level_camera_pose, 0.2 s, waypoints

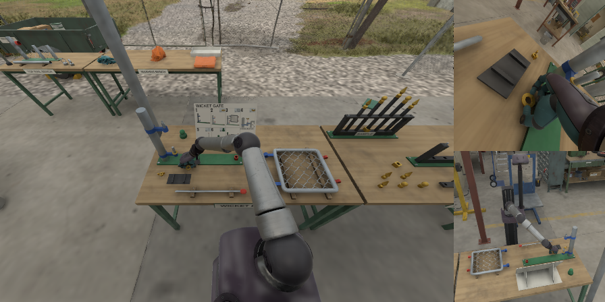R -249 828 547, 0 100 -1, -100 0 -9, 17, tips 18 24 107, 17 68 108, 6 44 68, -10 40 60, -21 40 55. Base. Head 0 50. Camera 1611, 0 77 64, 100 0 0
R438707387500600499400500491017t500500500i500500500m500500500r500500500l500500500 B500500500 E500500

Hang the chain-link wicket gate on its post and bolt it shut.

R437695387500600499400500496002t500502499i500496498m500500498r500500498l500500499
